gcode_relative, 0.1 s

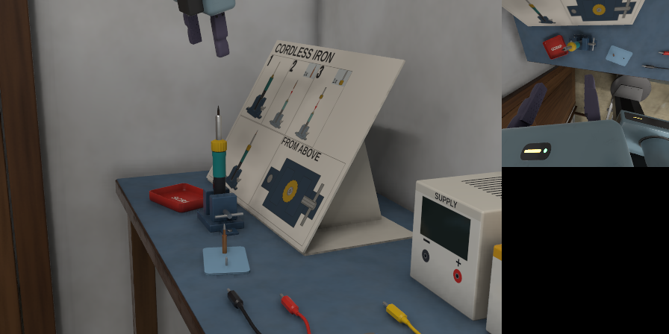R 493 386 285, 21 25 -94, 30 -94 -18, 63. Camera 258 -509 359, 29 92 -26, 95 -30 0

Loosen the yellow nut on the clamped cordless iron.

G91 G1 X5.2 Y10.5 Z-8.7 A-3.0 B3.0 C-1.9 S63.0
